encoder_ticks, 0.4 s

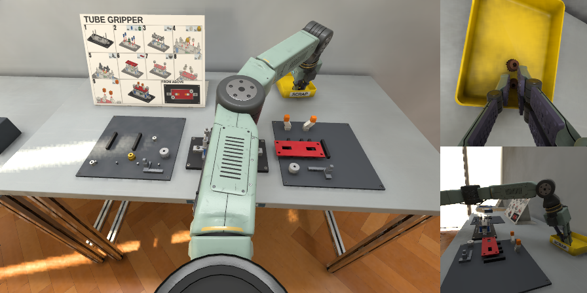R joints 0 100 93 45 92 69 -63, 966 -302 883, 43 -17 -89, 22 -93 28, 10. Torso joints 590. Base. Camera 236 1 1319, 68 1 -73, 1 -100 0
2044,3183,3111,2563,3098,2837,1330,10,590,0,0,2048

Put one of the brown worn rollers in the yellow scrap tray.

2044,3184,3111,2563,3098,2837,1330,24,590,0,0,2048
